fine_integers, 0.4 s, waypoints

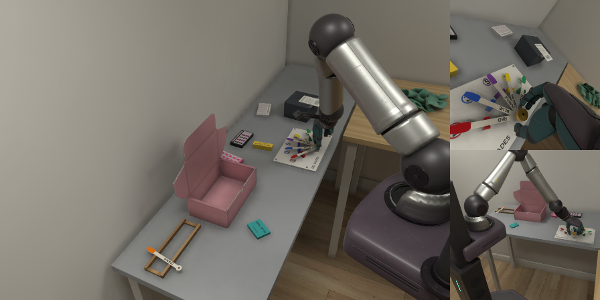R 506 -294 45, 0 0 -100, 62 -78 0, 36, tips 15 22 124, 24 73 126, 6 72 125, -10 41 65, -21 39 59. Base. Camera -85 689 840, 60 -53 -59, -69 -72 -5
50569,-29358,4497,29626,10333,-48,3563,1521,2165,12419,2353,7250,12562,635,7206,12540,-958,4076,6511,-2135,3917,5925,0,0,0

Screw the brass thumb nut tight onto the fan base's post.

50539,-29310,4521,29582,10451,-31,2631,1524,2571,12418,2353,6650,12562,635,6706,12540,-958,3976,6598,-2116,3925,5957,7,-1,1
